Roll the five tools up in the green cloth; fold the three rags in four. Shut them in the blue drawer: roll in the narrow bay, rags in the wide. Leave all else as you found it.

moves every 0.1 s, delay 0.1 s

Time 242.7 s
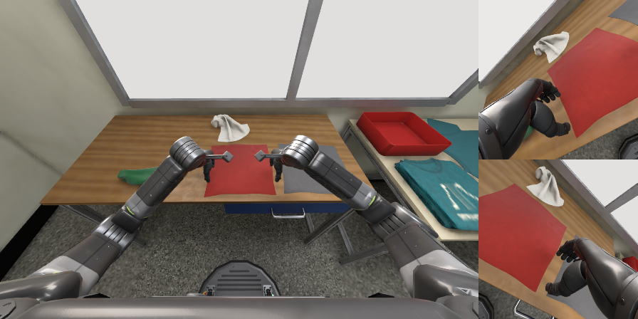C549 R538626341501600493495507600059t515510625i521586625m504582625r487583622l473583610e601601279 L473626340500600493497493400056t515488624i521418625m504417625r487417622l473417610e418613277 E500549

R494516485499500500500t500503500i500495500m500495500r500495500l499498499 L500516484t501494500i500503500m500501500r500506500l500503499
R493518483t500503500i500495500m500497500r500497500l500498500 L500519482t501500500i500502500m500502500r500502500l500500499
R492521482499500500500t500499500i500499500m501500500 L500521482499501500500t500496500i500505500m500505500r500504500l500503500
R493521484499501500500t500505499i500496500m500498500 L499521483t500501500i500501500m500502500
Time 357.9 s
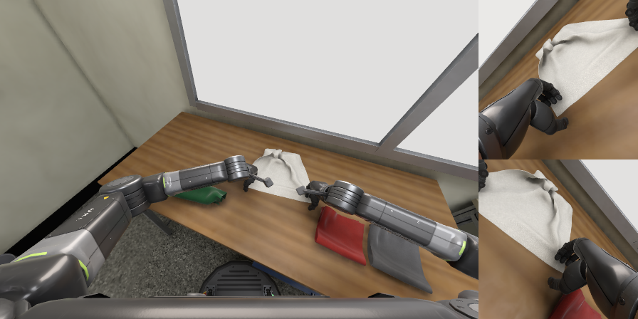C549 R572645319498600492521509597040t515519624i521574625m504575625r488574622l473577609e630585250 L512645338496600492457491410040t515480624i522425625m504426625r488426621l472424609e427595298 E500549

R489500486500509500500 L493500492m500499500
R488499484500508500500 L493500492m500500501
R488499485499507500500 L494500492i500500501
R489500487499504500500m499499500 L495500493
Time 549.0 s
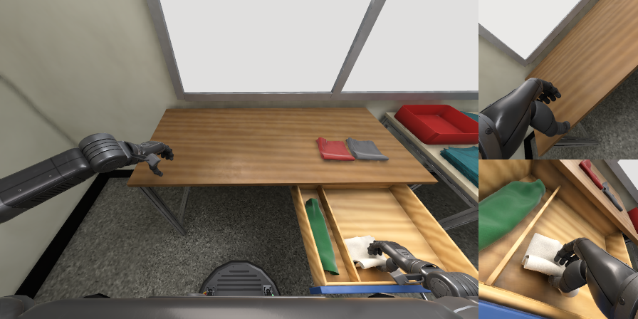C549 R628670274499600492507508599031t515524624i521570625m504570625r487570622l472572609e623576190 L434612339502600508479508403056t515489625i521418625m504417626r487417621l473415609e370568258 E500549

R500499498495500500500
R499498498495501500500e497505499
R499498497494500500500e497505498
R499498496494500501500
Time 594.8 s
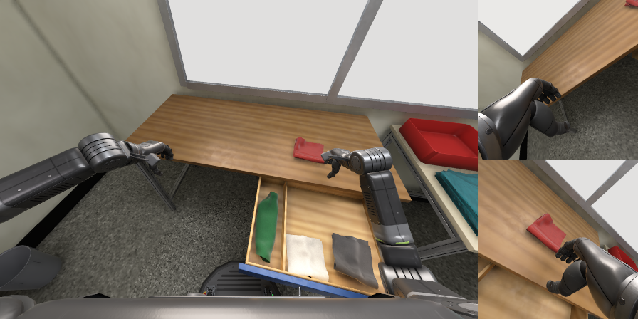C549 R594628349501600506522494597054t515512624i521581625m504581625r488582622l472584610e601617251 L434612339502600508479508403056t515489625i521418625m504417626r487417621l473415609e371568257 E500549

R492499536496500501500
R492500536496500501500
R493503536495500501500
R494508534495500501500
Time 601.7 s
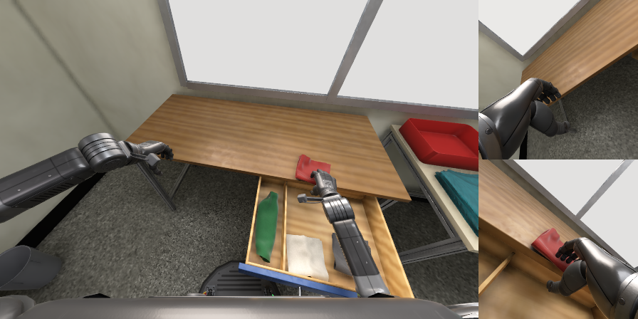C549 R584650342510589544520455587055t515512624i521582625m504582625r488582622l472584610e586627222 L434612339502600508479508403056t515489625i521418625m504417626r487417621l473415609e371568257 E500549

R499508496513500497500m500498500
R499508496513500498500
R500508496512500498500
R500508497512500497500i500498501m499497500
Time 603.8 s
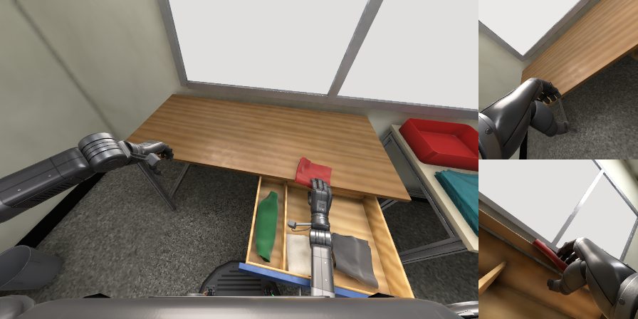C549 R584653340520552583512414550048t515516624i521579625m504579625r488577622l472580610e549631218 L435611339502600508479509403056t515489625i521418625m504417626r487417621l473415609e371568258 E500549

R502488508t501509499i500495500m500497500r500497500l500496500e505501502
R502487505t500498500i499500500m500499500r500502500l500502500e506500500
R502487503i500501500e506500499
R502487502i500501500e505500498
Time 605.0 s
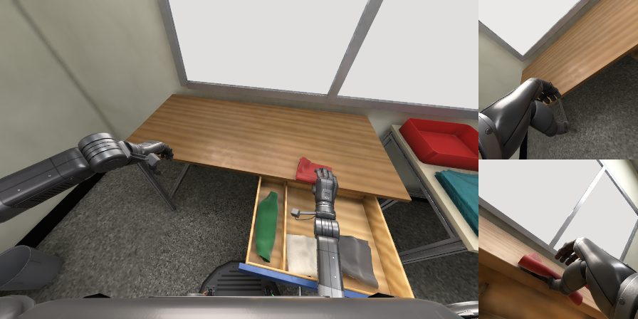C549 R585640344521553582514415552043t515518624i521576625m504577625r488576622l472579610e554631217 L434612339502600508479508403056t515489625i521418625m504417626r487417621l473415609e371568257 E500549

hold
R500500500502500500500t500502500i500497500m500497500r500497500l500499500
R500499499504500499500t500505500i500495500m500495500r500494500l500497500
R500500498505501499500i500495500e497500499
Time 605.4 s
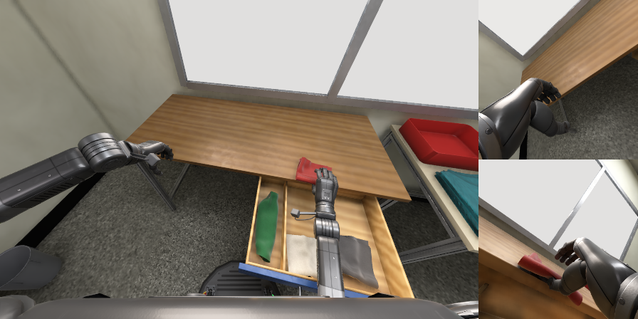C549 R584640344521552583514415551043t515518624i521575625m504576625r488576622l472579610e554631217 L434611339502600508479508403056t515489625i521418625m504417626r487417621l473415609e371568257 E500549

R501500498505501499500t500504500i500495500m500495500r500494500l500497500
R501500499505500498500t500503500i500495500m500495500r500494500l500497500
R501500499505500498500t500503500i500495500m500495500r500494500l500497500
R500500499505500499500t500503500i500495500m500495500r500494500l500496500
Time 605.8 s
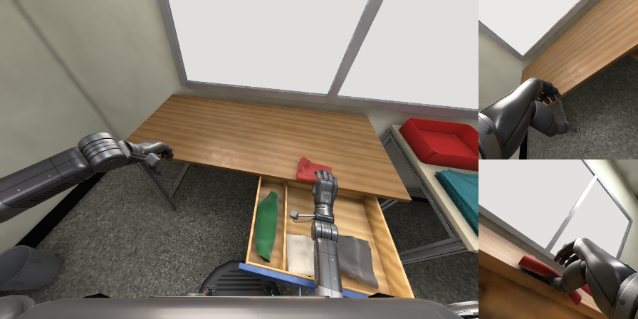C549 R584640343523546586512411544031t515523624i521569625m504569625r488568622l472575610e553631217 L435611339502600508479508403056t515489625i521418625m504417626r487417621l473415609e371568257 E500549

R500500499504500499500t500503500i500495500m500495500r500494500l500496500
R500501498504500499500t500504500i500495500m500495500r500494500l500496500e504500499
R501502498503500499500t500504500i500495500m500495500r500494499l500495500e506500499
R501504498t500504500i500495500m500495500r500494499l501494500e505500499
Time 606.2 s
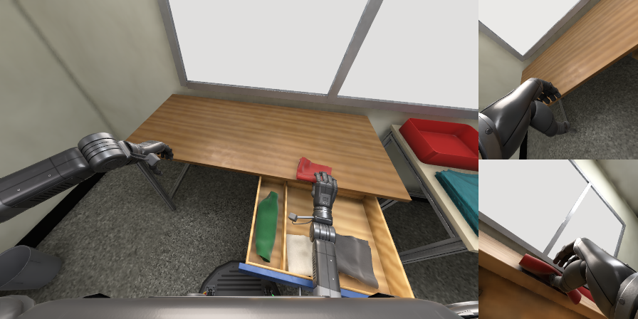C549 R584639342524539589510408538021t515526624i521562625m504563625r488560622l472570610e553631217 L435611339502600508479508403056t515489625i521418625m504417626r487417621l473415609e371568257 E500549

R501504499t500504500i500495500m499495500r500494500l501494499e504500499
R500505499t500504500i500495500m499495500l500494499e504500498
R500505498t500504500i500494500m500495500r500495500l500495500e504500498
R500505498t500504500i500494500m500495500r500495500l500496500e503499498
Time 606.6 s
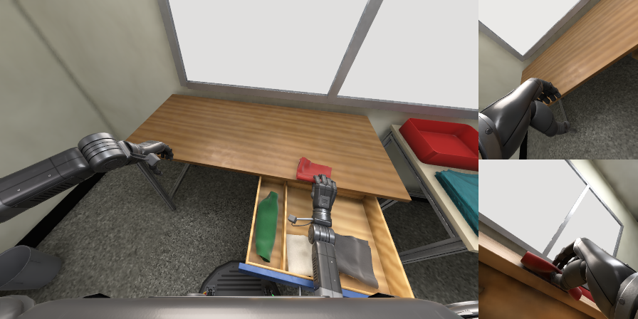C549 R584642341524538589509408537009t515532624i521556626m504556625r488553622l472562609e555631216 L434611339502600508479508403056t515489625i521418625m504417626r487417621l473415609e371568257 E500549

R501504499t500505500i500494499m500494500r500495500l500495500e503499499
R501503500t500505500i500494498m500494500l500495500e503500500
R501501500t500505500m500494500l500495500
Rt500507500i500496499l500495500
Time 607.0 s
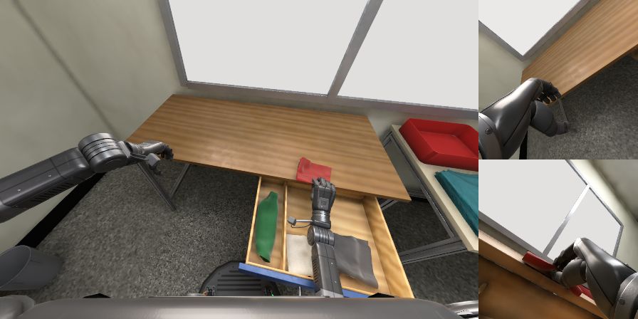C549 R584643341524538589509408537001t515534625i521551626m504551626r488548622l472556609e556631216 L434612339502600508479508403056t515489625i521418625m504417626r487417621l473415609e371568257 E500549

Rt500508498m501497498l500494500
Rt501517494i499491496m501494496
Rt502526490i498486494m501491495
Rt502527490i498485494
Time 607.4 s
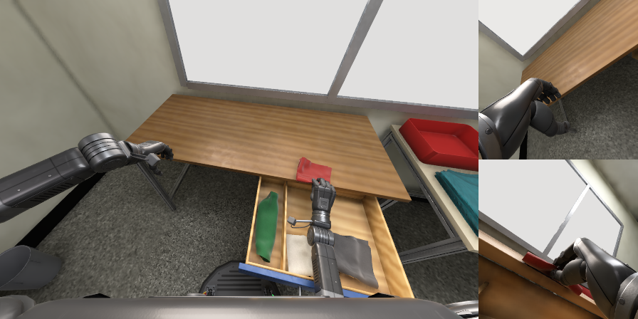C549 R584643341524538589509408537000t515535625i522551626m504549626r488547622l472549609e556631215 L435612339502600508479508403056t515489625i521418625m504417626r487417621l473415609e371568257 E500549

hold
hold
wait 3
R501501501
R501501502
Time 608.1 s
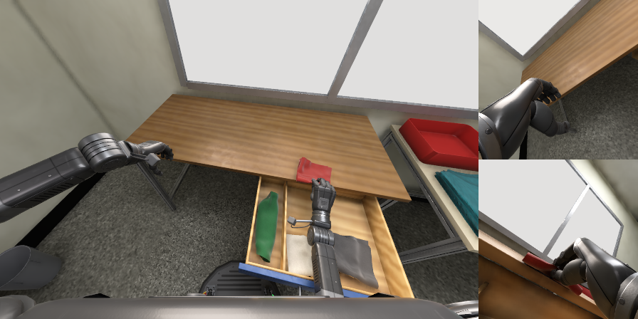C549 R584643341524538589509408537000t515536625i522550626m503549627r488547622l472549609e556631215 L434612339502600508479508403056t515489625i521418625m504417626r487417621l473415609e371568257 E500549

hold
hold
hold
R501498500499500501500
R501494500498500501500
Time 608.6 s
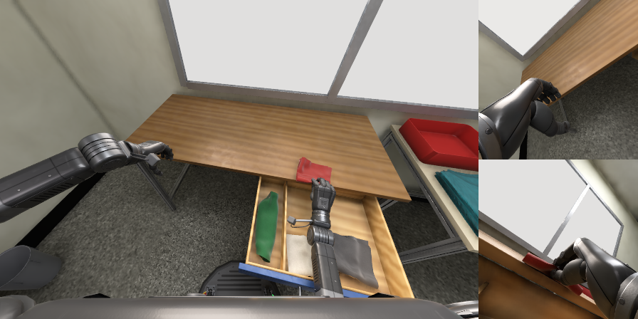C549 R584643341524538589509408537000t515536625i522550626m503549627r488547622l472549609e556631216 L434612339502600508479508403056t515489625i521418625m504417626r487417621l473415609e371568257 E500549

R501490500496499501500
R501488499494499502500e505498492
R501485498492499503500e505498492
R500482498491499503500
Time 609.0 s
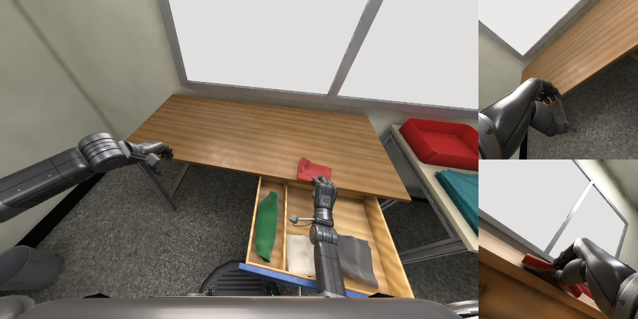C549 R584640341522543587511410542000t515536625i522550626m503549627r488547622l472549609e557630214 L434612339502600508479508403056t515489625i521418625m504417626r487417621l473415609e371568257 E500549

R500480497491499502500
R500481495491498502500
R500482493491498502500
R500483492491499502500
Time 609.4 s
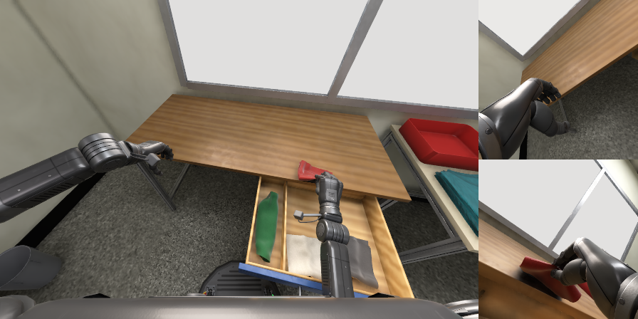C549 R583632339519556581513417554000t515536625i522550626m503549627r488547622l472549609e557630211 L434612339502600508479508403056t515489625i521418625m504417626r487417621l473415609e371568257 E500549

R499483492492499502500e503499497
R499483492492498502500
R500485490491498502500
R500489487491498502500e513498494
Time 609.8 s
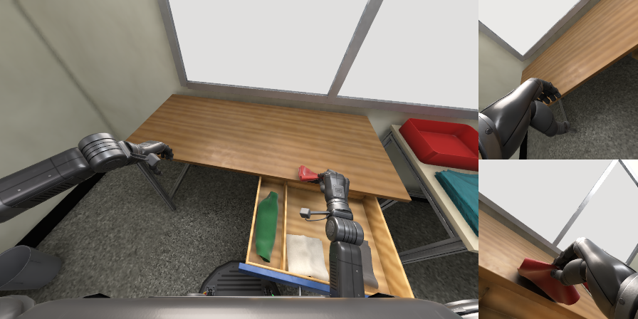C549 R583626335515566574514425564000t515536625i522550626m503549627r488547622l472549609e558629210 L435612339502600508479508403056t515489625i521418625m504417626r487417621l473415609e371568257 E500549

R500493485492498502500e521496491
R500498486492497501500e527495489
R503506492493497501500e528494492
R505513499495498501500e527494495
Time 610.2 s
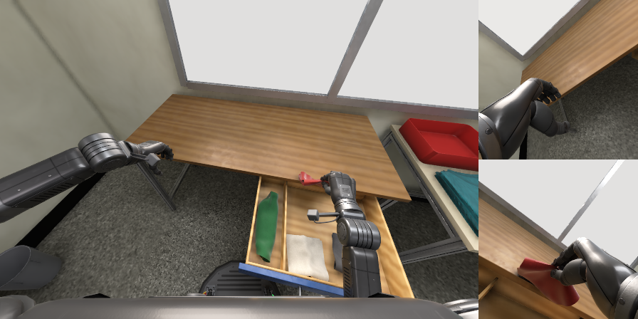C549 R582623329511575565513434574000t515536625i522550626m503549627r488547622l472549609e566628206 L435612339502600508479508403056t515489625i521418625m504417626r487417621l473415609e371568257 E500549

R506515506497499501500e524496500
R506514510498499501500e522497505
R507511513e516500510
R507508515
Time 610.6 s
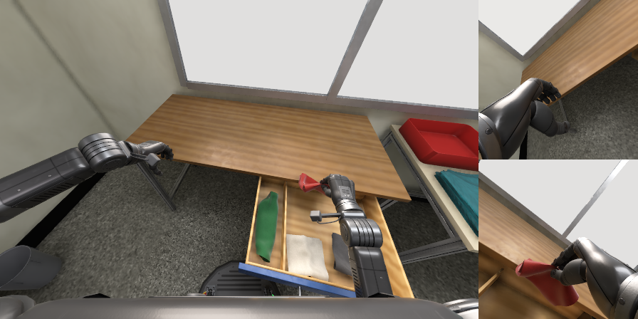C549 R584629330509578561512438577000t515536625i522550626m503549627r488547622l472549609e577626206 L434612339502600508479508403056t515489625i521418625m504417626r487417621l473415609e371568257 E500549

R506506514
R505504512
R504503509
R503502506
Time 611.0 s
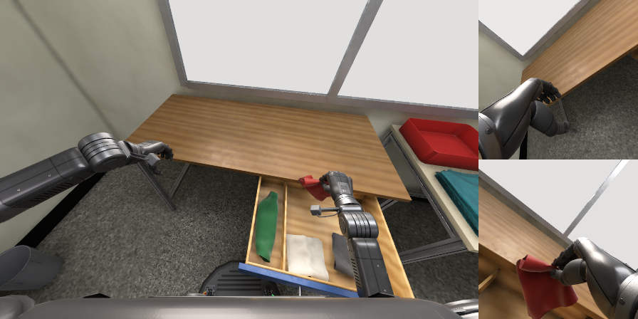C549 R586632335509579561512438578000t515536625i522550626m503549627r488547622l472549609e580627211 L434611339502600508479508403056t515489625i521418625m504417626r487417621l473415609e371568257 E500549

R502501503
hold
hold
hold
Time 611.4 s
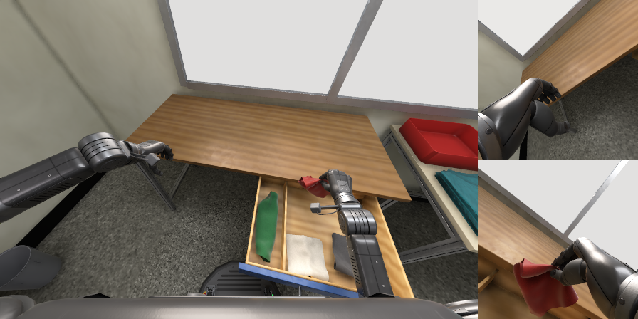C549 R587632337509579561512438578000t515536625i522550626m503549627r488547622l472549609e580627213 L434611339502600508479508403056t515489625i521418625m504417626r487417621l473415609e371568257 E500549

hold
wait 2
R500499499
R499497497
R499495495
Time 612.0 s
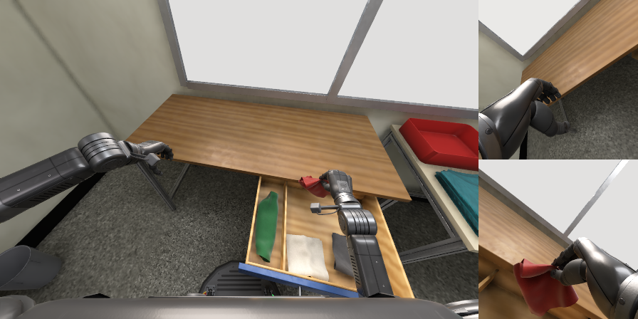C549 R587632337509579561512438578000t515536625i522550626m503549627r488547622l472549609e580627212 L434611339502600508479508403056t515489625i521418625m504417626r487417621l473415609e371568257 E500549

R498495494499500499500
R498493492
R497492490
R497492489
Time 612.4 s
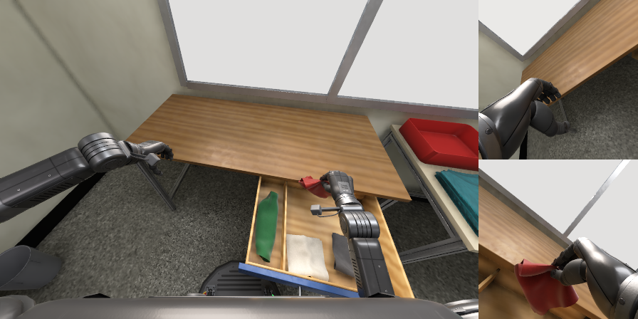C549 R586630334509579561512439578000t515536625i522550626m503549627r488547622l472549609e580626210 L434611339502600508479508403056t515489625i521418625m504417626r487417621l473415609e371568257 E500549

R497493488
R497495487499500500500
R497497487
R497498487498500500500
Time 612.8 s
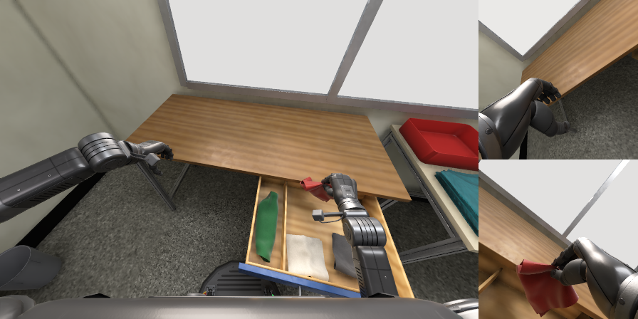C549 R584627328510579560512439578000t515536625i522550626m503549627r488547622l472549609e578625204 L434611339502600508479508403056t515489625i521418625m504417626r487417621l473415609e371568257 E500549

R497499487
R497500489
R498500491499500500500
R499500493
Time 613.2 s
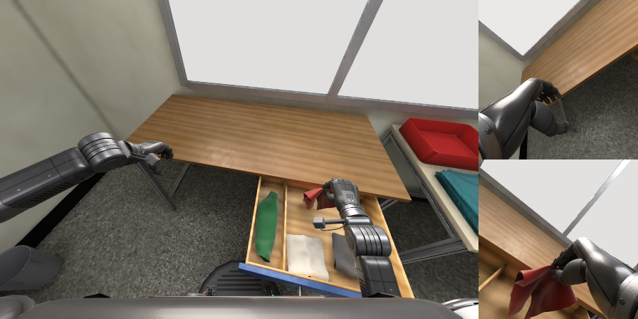C549 R583626322510580559512440579000t515536625i522550626m503549627r488547622l472549609e577623199 L434611339502600508479508403056t515489625i521418625m504417626r487417621l473415609e371568257 E500549

R499500495499500501500
hold
hold
hold
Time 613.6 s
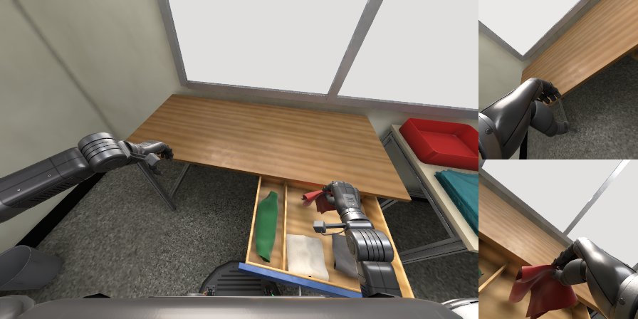C549 R582626320509581558512441580000t515536625i522550626m503549627r488547622l472549609e577622198 L434611339502600508479508403056t515489625i521418625m504417626r487417621l473415609e371568257 E500549

hold
hold
hold
hold
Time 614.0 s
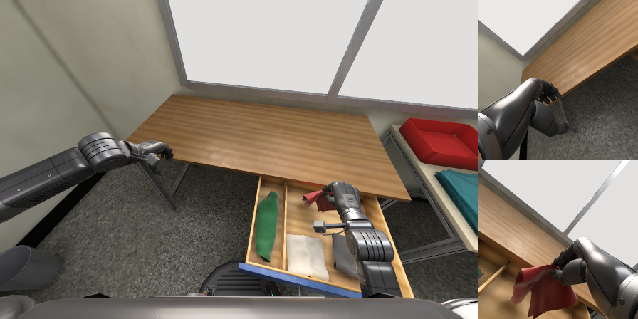C549 R582626320509581558512441580000t515536625i522550626m503549627r488547622l472549609e577623198 L434611339502600508479508403056t515489625i521418625m504417626r487417621l473415609e371568257 E500549

hold
hold
hold
hold
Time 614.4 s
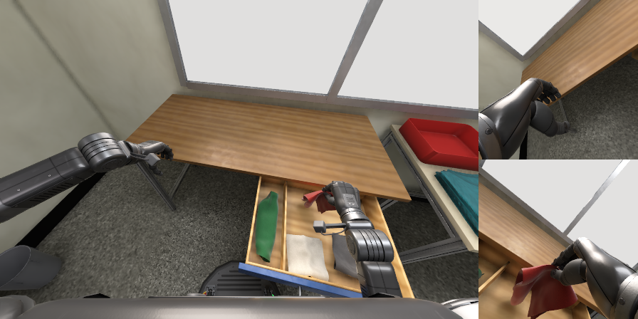C549 R582626320509581558512441580000t515536625i522550626m503549627r488547622l472549609e577623198 L434611339502600508479508403056t515489625i521418625m504417626r487417621l473415609e371568257 E500549

hold
hold
hold
hold
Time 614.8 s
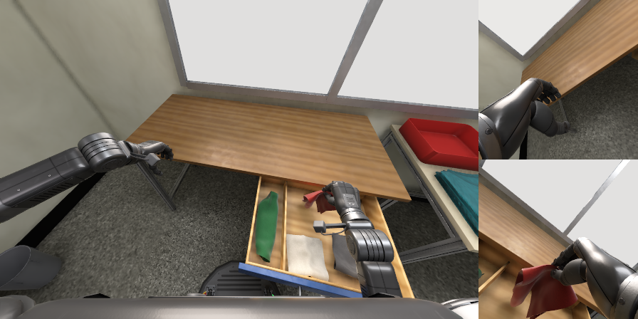C549 R582626320509581558512441580000t515536625i522550626m503549627r488547622l472549609e577623198 L434611339502600508479508403056t515489625i521418625m504417626r487417621l473415609e371568257 E500549

hold
hold
hold
hold
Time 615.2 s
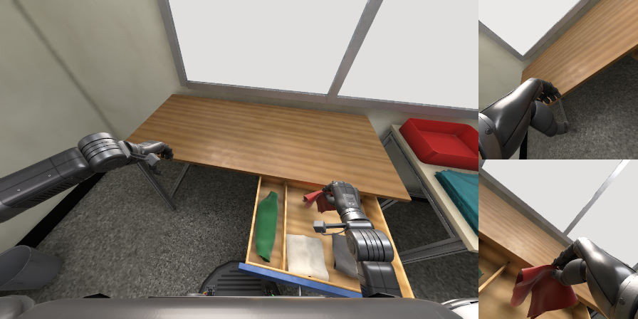C549 R582626320509581558512441580000t515536625i522550626m503549627r488547622l472549609e577623198 L434611339502600508479508403056t515489625i521418625m504417626r487417621l473415609e371568257 E500549

R501499501500498500500
R500499501500495500500
R500499501499493500500
R500499502499491500500
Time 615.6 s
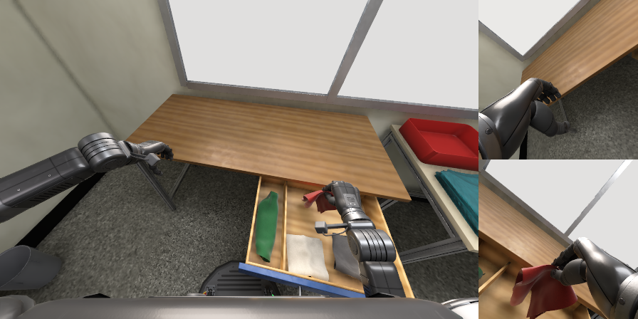C549 R582626320507581558509441580000t515536625i522550626m503549627r488547622l472549609e580621197 L434611339502600508479508403056t515489625i521418625m504417626r487417621l473415609e371568257 E500549

R499499503499489500500
R498499503499487500500
R498498503499486500500
R499498503500485500500
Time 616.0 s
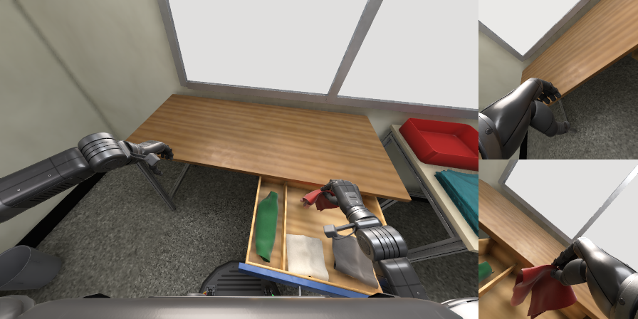C549 R581626321498582558496442582000t515536625i522550626m503549627r488547622l472549609e596615198 L434611339502600508479509403056t515489625i521418625m504417626r487417621l473415609e371568257 E500549

R499498503500485500500
R498498503499486500500
R497498503499486500500
R497498503499485500500
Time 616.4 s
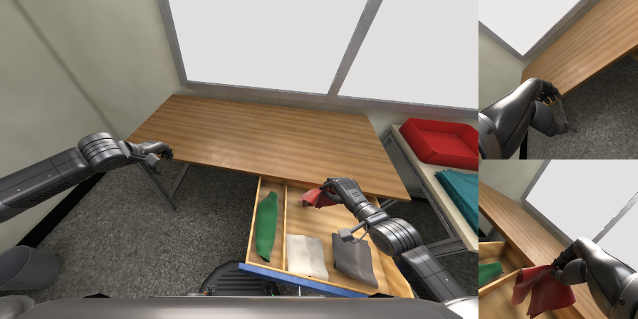C549 R579625322486582555479443579000t515536625i522550626m503549627r488547622l472549609e617600203 L434611339502600508479508403056t515489625i521418625m504417626r487417621l473415609e370568257 E500549

R498499503499485500500
R498499504499486500500
R497500504499486500500
R497500503499486500500
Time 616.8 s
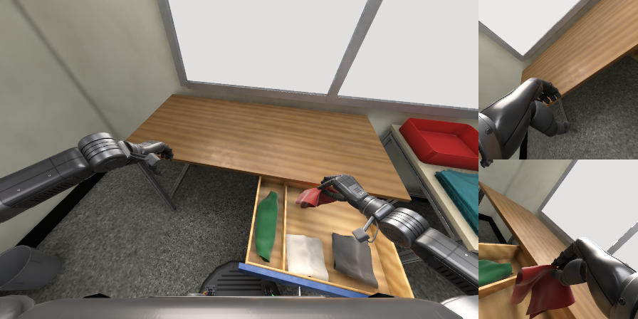C549 R578625323475583550462444573000t515536625i522550626m503549627r488547622l472549609e633577215 L434611339502600508479508403056t515489625i521418625m504417626r487417621l473415609e370568257 E500549

R498500503500485500500
R497500504500485500500
R496500504499486500500e500458548
R497501504499486499500e495462548
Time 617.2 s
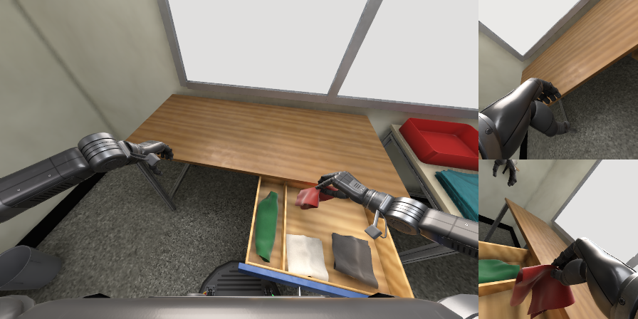C549 R576625324464583542445444562000t515536625i522550626m503549627r488547622l472549609e640551239 L434611339502600508479508403056t515489625i521418625m504417626r487417621l473415609e370568257 E500549

R497501504500486499500
R497501504500485499500
R497501503500485500500
R497501503500486500500
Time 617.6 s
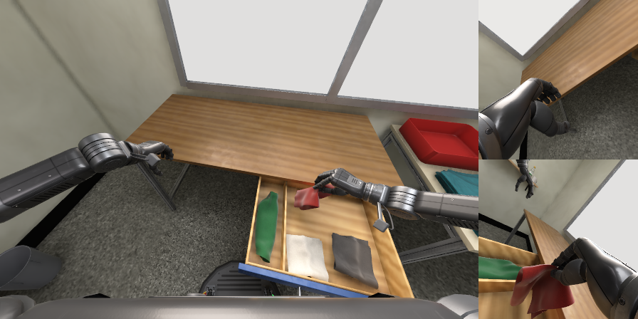C549 R575626325457583535434445552000t515536625i522550626m503549627r488547622l472549609e637542253 L434612339502600508479508403056t515489625i521418625m504417626r487417621l473415609e370568257 E500549

R496502503499486500500
R496502504499486500500
R497502504500485499500
R497501503500486499500
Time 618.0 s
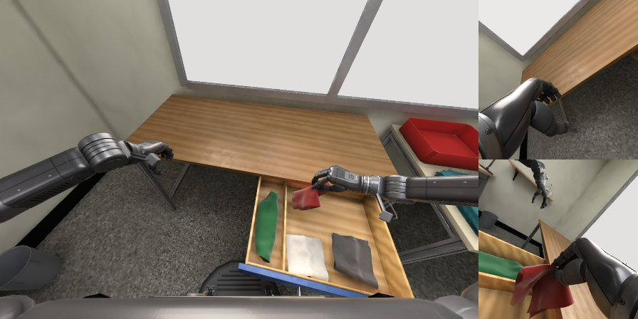C549 R573627326451584524425445537000t515536625i522550626m503549627r488547622l472549609e631538267 L434611339502600508479508403056t515489625i521418625m504417626r487417621l473415609e370568257 E500549

R497501502500488500500e484497526
R497502501499490500500e476491533
R497501501499492500500e465484541
R499498502501495499500e460483541
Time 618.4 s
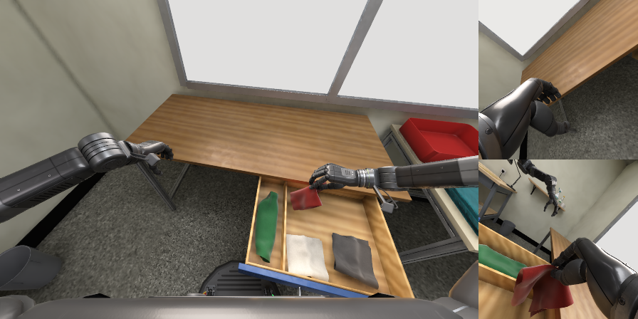C549 R572628326447584513419446521000t515536625i522550625m503549627r488547622l472549609e619534284 L434611339502600508479508403056t515489625i521418625m504417626r487417621l473415609e370568257 E500549

R500498503e473489525
hold
R501499499
hold
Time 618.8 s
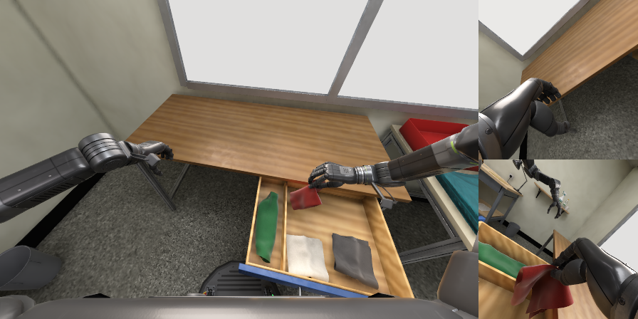C549 R572628327448584513418446518000t515536625i522550625m503549627r488547622l472549609e613531290 L434612339502600508479508403056t515489625i521418625m504417626r487417621l473415609e371568257 E500549

hold
hold
hold
hold
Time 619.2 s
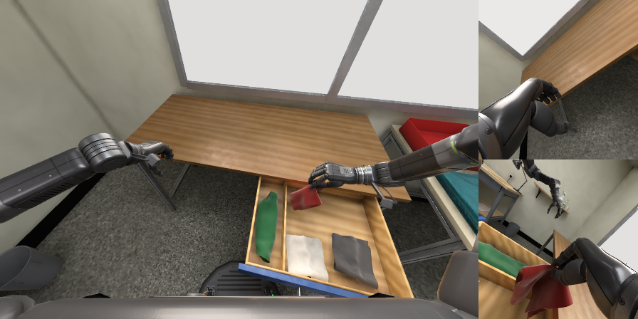C549 R572628327448584513418446518000t515536625i522550625m503549627r488547622l472549609e613531290 L434612339502600508479508403056t515489625i521418625m504417626r487417621l473415609e370568257 E500549

hold
hold
hold
hold
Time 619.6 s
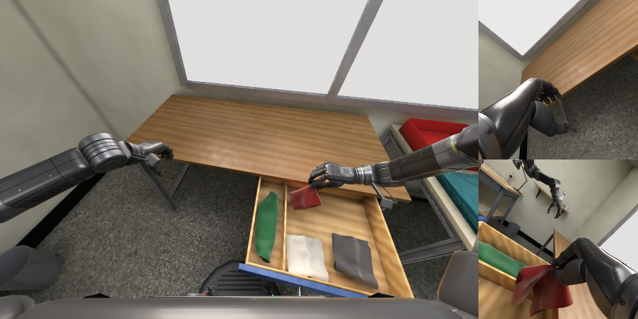C549 R572628327448584513418446519000t515536625i522550625m503549627r488547622l472549609e613531290 L434612339502600508479508403056t515489625i521418625m504417626r487417621l473415609e370568257 E500549

hold
hold
hold
hold
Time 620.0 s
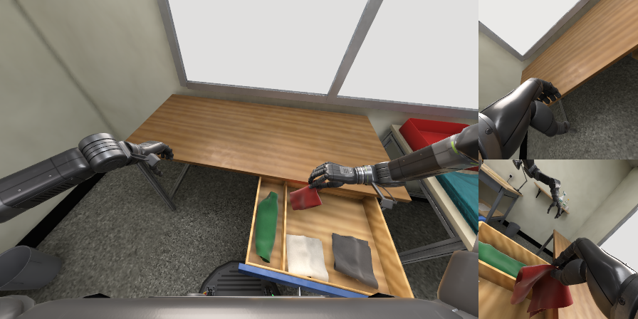C549 R572628327448584513418446519000t515536625i522550625m503549627r488547622l472549609e613531290 L434612339502600508479508403056t515489625i521418625m504417626r487417621l473415609e371568257 E500549

hold
hold
hold
hold
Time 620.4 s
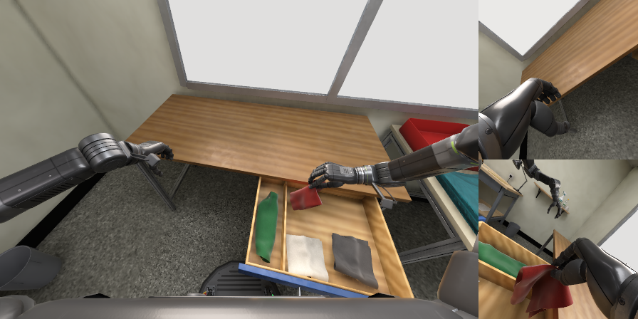C549 R572628327448584513418446519000t515536625i522550625m503549627r488547622l472549609e613531290 L434612339502600508479508403056t515489625i521418625m504417626r487417621l473415609e370568257 E500549

hold
hold
hold
R501499499
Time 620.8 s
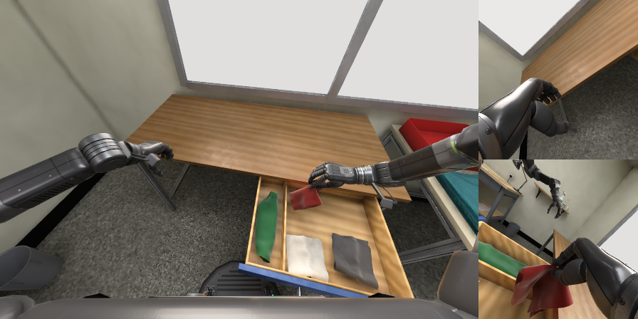C549 R572628327448584513418446519000t515536625i522550625m503549627r488547622l472549609e613531290 L434612339502600508479508403056t515489625i521418625m504417626r487417621l473415609e370568257 E500549

R503497498
R507493497e506497493
R512489496e511495487
R517485494e515492481
